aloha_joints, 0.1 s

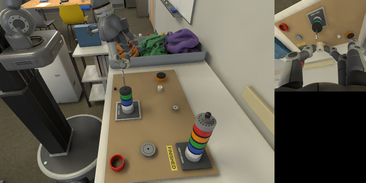R joints -29 19 -63 122 23 45 -133, 510 -211 306, 26 -8 -96, 41 91 4, 20, tips 0 -24 175, 30 101 174, 0 20 178, -30 95 176. Torso joints 843. Base. Camera 520 -766 626, 4 75 -67, 99 -10 -5
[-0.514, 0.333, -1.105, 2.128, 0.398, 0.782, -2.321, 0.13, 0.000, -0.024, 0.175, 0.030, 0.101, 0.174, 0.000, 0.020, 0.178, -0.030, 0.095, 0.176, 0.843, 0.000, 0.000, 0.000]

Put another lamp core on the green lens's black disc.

[-0.495, 0.321, -1.109, 2.157, 0.400, 0.765, -2.345, 0.04, 0.000, -0.012, 0.170, 0.030, 0.108, 0.170, 0.000, 0.000, 0.170, -0.030, 0.095, 0.176, 0.844, 0.000, 0.000, 0.000]
